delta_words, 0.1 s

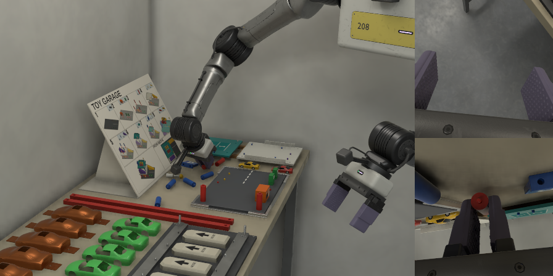R 10 692 1861, 36 77 53, -82 -1 58, 14. L 292 543 1170, -53 82 -21, -36 0 93, 94. Base. Camera 724, 1 31 95, 100 -2 0

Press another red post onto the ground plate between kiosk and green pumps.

R up 30 away 1 tipaway 0 close 14 L right 0 B500500500
